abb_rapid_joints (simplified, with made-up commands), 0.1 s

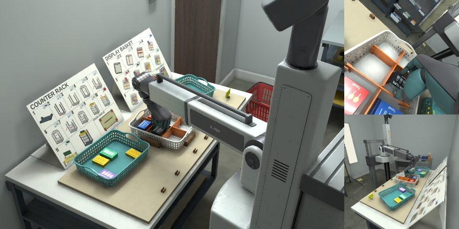R joints 11 83 216 -11 -110 155, 650 -163 66, 14 5 -99, -97 -20 -14, 22, tips 15 19 122, 15 76 123, 7 35 82, -9 31 77, -18 32 68. Torso joints 704. Base. Camera -341 934 1139, 53 -63 -56, -76 -65 1
MoveAbsJ [11.3,83.1,215.7,-10.8,-109.8,155.2], v10, fine, tool0;
g_MoveTo 21.9;
Set_thumb [15.1,18.7,122.0];
Set_index [15.0,76.0,123.2];
Set_middle [6.8,35.1,81.5];
Set_ring [-8.7,31.4,77.0];
Set_little [-18.2,32.3,68.5];
Set_torso [704.2];
Set_base [0.0,0.0,0.0];

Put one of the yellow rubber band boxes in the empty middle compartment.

MoveAbsJ [11.3,84.2,213.7,-10.8,-111.0,155.0], v80, fine, tool0;
Set_thumb [15.0,18.9,122.0];
Set_index [14.9,75.7,123.2];
Set_middle [5.8,36.1,84.5];
Set_ring [-8.7,31.3,77.4];
Set_little [-18.1,32.6,69.9];
